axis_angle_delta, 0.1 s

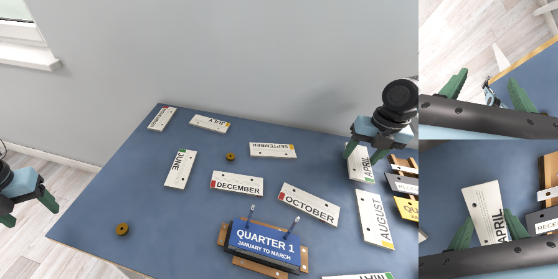R 601 -430 800, 1 0 -100, -36 -93 0, 56. L 433 397 800, -1 0 -100, 38 -93 0, 75. Base. Head 0 44. Camera 220 0 1238, 72 0 -69, 0 -100 0

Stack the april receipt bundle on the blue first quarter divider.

right position: -3.0 4.2 3.1; rotation: 0.02 0.04 -1.00 11.4; gripper: 4.9
left position: 0.0 0.0 0.0
base: 0.0 0.0 0.0
